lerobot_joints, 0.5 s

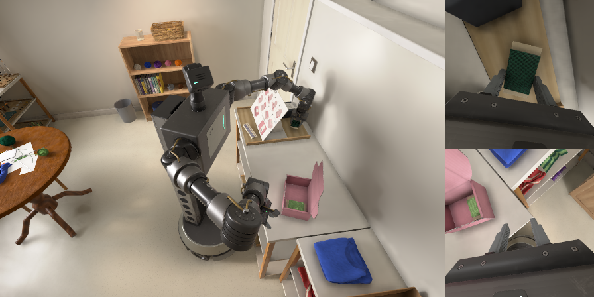R joints 103 33 -124 134 -59 -35 5, 466 -212 164, 43 9 -90, 0 -99 -11, 44. L joints 86 56 -125 55 -64 9 0, 468 670 58, -12 17 -98, 99 -5 -13, 58. Torso joints 775. Base. Camera 476 -693 1127, -29 63 -72, 93 37 -5
{"right_j1.pos": 103.0, "right_j2.pos": 32.8, "right_j3.pos": -124.2, "right_j4.pos": 133.6, "right_j5.pos": -58.5, "right_j6.pos": -35.5, "right_j7.pos": 4.9, "right_grip.pos": 40, "left_j1.pos": 86.2, "left_j2.pos": 55.7, "left_j3.pos": -124.8, "left_j4.pos": 55.3, "left_j5.pos": -64.5, "left_j6.pos": 9.2, "left_j7.pos": 0.5, "left_grip.pos": 53, "t1.pos": 775.0, "forward.pos": 0.0, "left.pos": 0.0, "turn_left.pos": 0.0}

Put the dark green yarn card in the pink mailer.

{"right_j1.pos": 103.1, "right_j2.pos": 32.6, "right_j3.pos": -124.2, "right_j4.pos": 133.9, "right_j5.pos": -58.7, "right_j6.pos": -35.6, "right_j7.pos": 5.4, "right_grip.pos": 40, "left_j1.pos": 91.2, "left_j2.pos": 45.5, "left_j3.pos": -121.6, "left_j4.pos": 67.3, "left_j5.pos": -75.0, "left_j6.pos": 6.1, "left_j7.pos": 2.5, "left_grip.pos": 41, "t1.pos": 775.0, "forward.pos": 0.0, "left.pos": 0.0, "turn_left.pos": 0.0}
